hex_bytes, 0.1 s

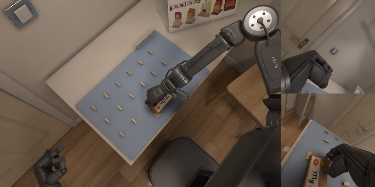R 86 822 245, 0 100 0, -91 0 -41, 16, tips 12 25 104, 21 55 105, 4 52 105, -8 34 50, -18 34 44. L -195 528 27, 47 -1 88, 88 -1 -47, 0, tips 18 -37 67, 15 -40 105, 5 -37 63, -8 -34 56, -19 -32 50. Camera 868, 3 94 33, 100 -3 0

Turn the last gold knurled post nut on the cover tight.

800800800802800945FD78008008008008008008007ED7FD800800800800800800800800800800800800FFF800800800800800800800800800800800800800800800
